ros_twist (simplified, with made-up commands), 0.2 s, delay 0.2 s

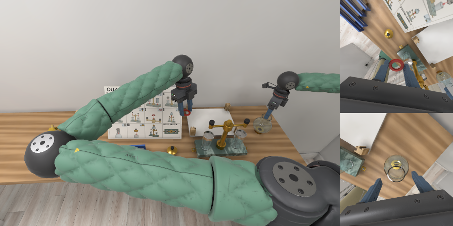R 644 -31 160, 0 0 -100, 80 -60 0, 80. L 492 440 274, -16 -16 -97, 70 -72 0, 40. Base. Camera -89 486 816, 72 3 -69, 7 -100 2

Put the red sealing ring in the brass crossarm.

right_twist: {linear: {x: 0.000, y: 0.000, z: 0.000}, angular: {x: 0.00, y: 0.00, z: 0.00}}
right_gripper: {position: 0.080}
left_twist: {linear: {x: 0.014, y: -0.240, z: -0.003}, angular: {x: 0.00, y: 0.00, z: -0.46}}
left_gripper: {position: 0.039}
cmd_vel: {linear: {x: 0.000, y: 0.000}, angular: {z: 0.00}}
